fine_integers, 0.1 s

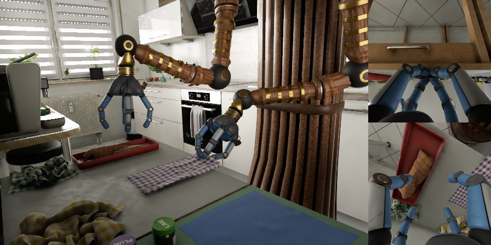R 637 -244 901, 10 -1 -99, 35 94 3, 124, tips 0 -71 179, 72 0 179, 0 73 179, -71 0 179. L 448 -25 778, 76 -1 -65, -45 71 -54, 8, tips 0 14 175, 13 1 174, -1 -13 174, -12 -1 173. Base. Camera 1007 630 1100, -58 -79 -22, -80 60 -5
63651,-24416,90103,5355,29900,191,12433,0,-7143,17869,7192,21,17903,0,7250,17930,-7147,1,17913,44774,-2463,77793,-8748,21362,-4138,751,0,1425,17509,1293,98,17389,-107,-1286,17370,-1203,-76,17327,0,0,0

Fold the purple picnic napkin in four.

63649,-24420,90107,5355,29900,192,12404,0,-7144,17871,7153,11,17902,29,7266,17925,-7194,9,17842,44805,-2461,77933,-8749,21362,-4138,0,0,958,17290,495,0,16998,-6,-481,16982,-445,23,16975,-10,0,0
